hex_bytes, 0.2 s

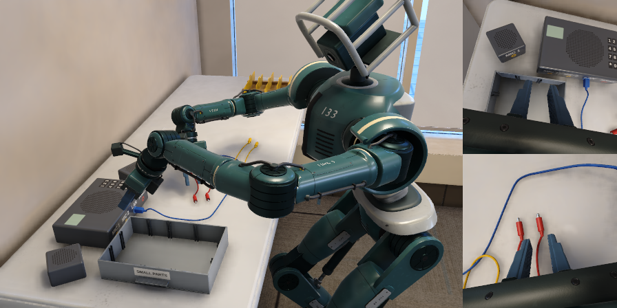R -150 737 1240, 11 87 -48, -98 1 -21, 26. L -283 616 954, -56 81 17, 29 -1 96, 26. Base. Camera 1525, -2 46 89, 100 4 0

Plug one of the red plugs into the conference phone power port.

89281E9207F7806816C38800800800800800800C3C800800800
